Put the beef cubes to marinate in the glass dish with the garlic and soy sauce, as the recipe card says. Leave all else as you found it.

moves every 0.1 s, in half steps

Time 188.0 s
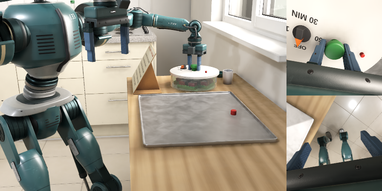C518 R476542468501600499435500424110e405499449 L562601662501600500582499443037e488535666

L499542503
L499544503
hold
hold
hold
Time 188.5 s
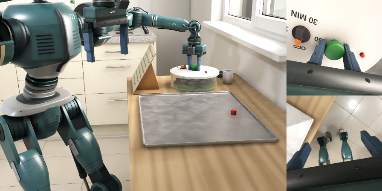C518 R476542467501600499435500424110e405500449 L562602662502600500582498443037e488535666

hold
L498544501
L498546501
hold
hold
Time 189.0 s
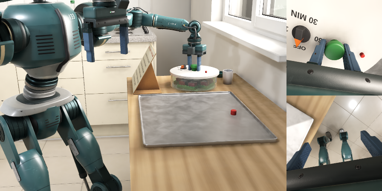C518 R476542467501600499435500424110e405500449 L562602662502600500582498443037e488535666

hold
hold
hold
hold
hold
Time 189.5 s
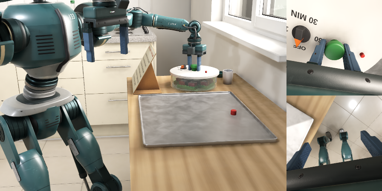C518 R476542467501600499435500424110e405500449 L562602662502600500582498443037e488536666

hold
hold
hold
hold
hold
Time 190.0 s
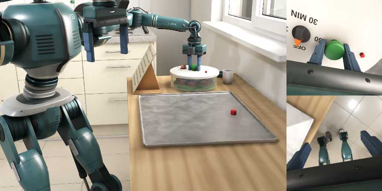C518 R476542467501600499435500424110e405500449 L562602662502600500582498443037e488536666

hold
hold
hold
hold
hold
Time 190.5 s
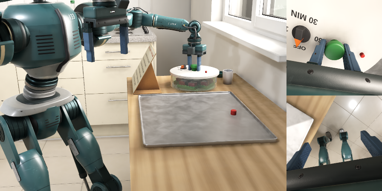C518 R476542467501600499435500424110e405499449 L562602662502600500582498443037e488536666

hold
hold
hold
hold
hold
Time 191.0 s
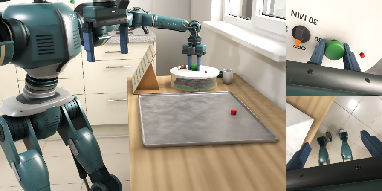C518 R476541467501600499435500424110e405499449 L562602662502600500582498443037e488536666

hold
hold
hold
hold
hold
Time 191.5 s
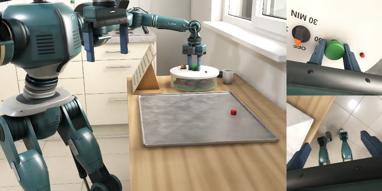C518 R476541467501600499435500424110e405499449 L562602662502600500582498443037e488536666

hold
hold
hold
hold
hold
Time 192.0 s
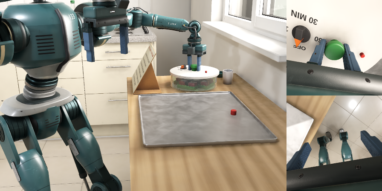C518 R476541467501600499435500424110e405499449 L562602662502600500582498443037e488536666

hold
hold
hold
hold
L498536501
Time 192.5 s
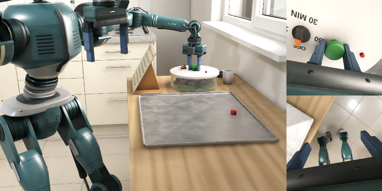C518 R476541467501600499435500424110e405499449 L562602662502600500582498443037e488536666

L498526501
L498514501
L498504501
L498498501
L498496501
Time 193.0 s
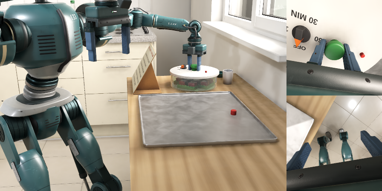C518 R477541468500600499435500424110e405500449 L562602662501600500582499443037e487535666

hold
L500498500
hold
hold
hold
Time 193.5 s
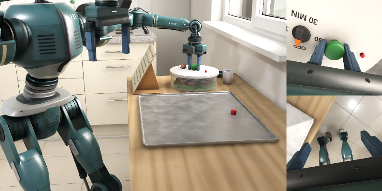C518 R477541468500600499435500424110e405499449 L562601662500600500582500443037e488535666

hold
hold
hold
L498500497
L496500493
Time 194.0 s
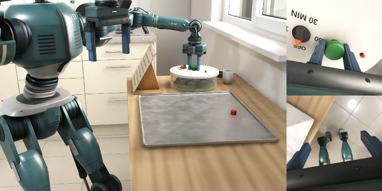C518 R477541468500600499435500424110e405499449 L561601661500600500582500443037e487535666

L497504495
L499512498
L499520498
L499528498
L499538498
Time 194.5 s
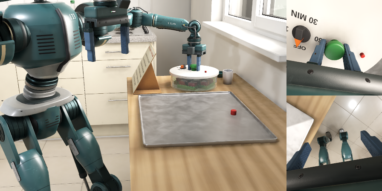C518 R476541468501600499435500424110e405499449 L561601661501600500582499443037e487535666

L499544498
L499544498
hold
hold
hold
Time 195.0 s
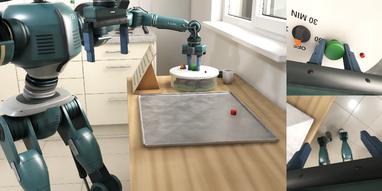C518 R476542468501600499435500424110e405500449 L561602662501600500582499443037e488535666

hold
L499532498
L499522498
L499512498
L498502497e499508498
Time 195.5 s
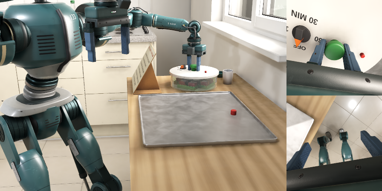C518 R477542468500600499435500424110e405500449 L561602662501600500582499443037e487535666

L498498497
L500496496
L500494496
hold
hold
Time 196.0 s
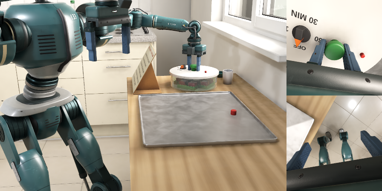C518 R477541468500600499435499424110e405499449 L561602662501600500582499443037e487536667

hold
hold
hold
hold
hold
